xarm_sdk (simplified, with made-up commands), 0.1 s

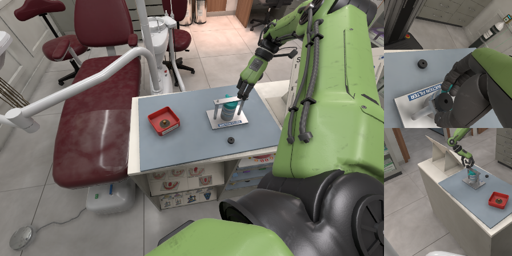R 439 -490 155, 8 2 -100, -32 95 0, 35, tips 15 22 124, 24 72 125, 6 71 126, -10 40 66. Base. Camera 112 -39 624, 50 -30 -81, -52 -86 0
arm.set_servo_cartesian([438.8, -489.7, 155.0, -179.9, 4.7, -161.4])
arm.set_gripper_position(306)
arm.move_thumb(14.8, 21.9, 124.4)
arm.move_index(24.1, 71.5, 125.2)
arm.move_middle(6.4, 71.4, 125.5)
arm.move_ring(-10.1, 39.9, 65.6)
base.move(0.0, 0.0, 0.0)

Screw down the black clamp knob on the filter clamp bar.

arm.set_servo_cartesian([439.7, -489.2, 155.2, -179.9, 4.6, -161.6])
arm.set_gripper_position(293)
arm.move_thumb(14.8, 23.9, 124.4)
arm.move_index(24.1, 69.6, 125.2)
arm.move_middle(6.4, 68.9, 125.5)
arm.move_ring(-10.1, 39.9, 65.7)
base.move(0.0, 0.1, 0.0)
